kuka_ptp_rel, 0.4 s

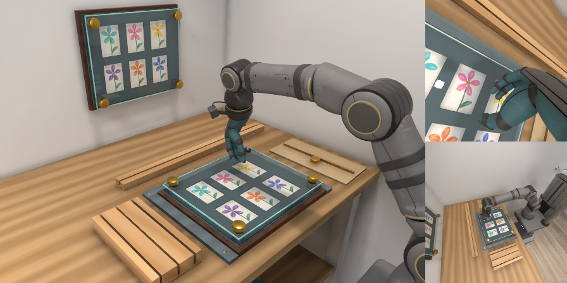R joints -7 30 -8 70 -5 77 24, 522 -2 70, -51 9 -86, 77 -40 -50, 35, tips 13 15 104, 20 63 105, 5 63 105. Torso joints 420. Base. Camera 12 585 511, 64 -62 -45, -68 -73 2

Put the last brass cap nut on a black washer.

PTP_REL {A1 11.89, A2 -4.92, A3 1.73, A4 7.67, A5 8.79, A6 -6.74, A7 -21.70}
GRIP(35.2)
